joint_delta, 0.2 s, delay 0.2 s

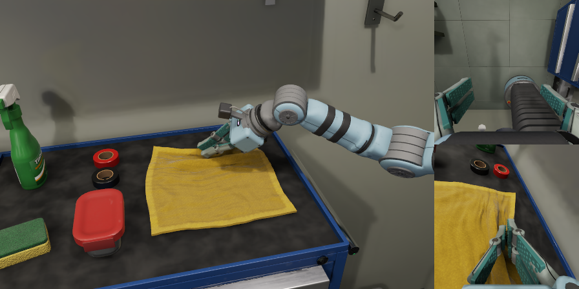R joints 39 53 68 28 -67 169, 522 -643 999, 61 -45 -65, -28 -89 36, 2. L joints 69 0 46 0 -115 0, 552 212 951, 0 0 -100, 0 -100 0, 120. Torso joints 320. Camera 651 81 1496, -17 -82 -55, -98 21 -2

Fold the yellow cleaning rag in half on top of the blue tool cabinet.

R506486549498426493503 L499500502500499500500
